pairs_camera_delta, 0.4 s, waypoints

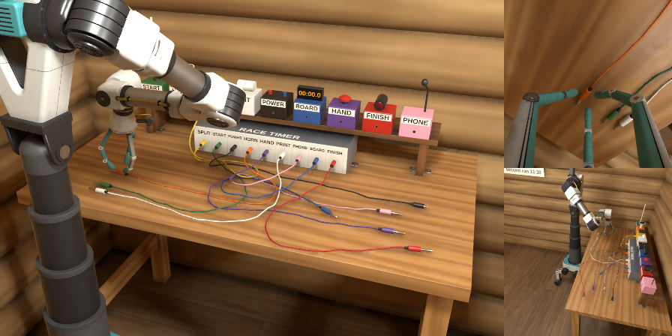R -409 -5 1756, -16 80 58, -30 53 -80, 38, tips 0 -30 199, 18 11 198, -21 13 199. Base. Camera 856, -1 -88 -47

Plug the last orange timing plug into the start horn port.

position x=+0 y=-4 z=-3 rotation rx=-0.1 ry=+0.0 rz=+0.0 grip=+2 thumb thumb_x=+0 thumb_y=+3 thumb_z=+1 index index_x=+4 index_y=+2 index_z=+2 middle middle_x=-2 middle_y=+1 middle_z=+1 | base forward=+0 left=+0 turn_left=+0.0
